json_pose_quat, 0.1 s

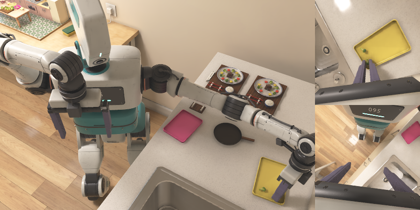R 372 4 278, 0 0 -100, 0 100 0, 128. L 467 637 23, 13 -15 -98, -64 74 -20, 13. Base. Camera 929 210 991, -68 1 -73, 2 100 0
{"right": {"position": [0.372, 0.004, 0.278], "rotation": [0.000, 0.001, 1.000, 0.001], "gripper": 0.128}, "left": {"position": [0.467, 0.637, 0.023], "rotation": [0.035, -0.349, 0.932, -0.095], "gripper": 0.013}, "base": [0.000, 0.000, 0.000]}

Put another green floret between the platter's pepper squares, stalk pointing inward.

{"left": {"position": [0.461, 0.637, 0.030], "rotation": [0.036, -0.347, 0.933, -0.093], "gripper": 0.011}}
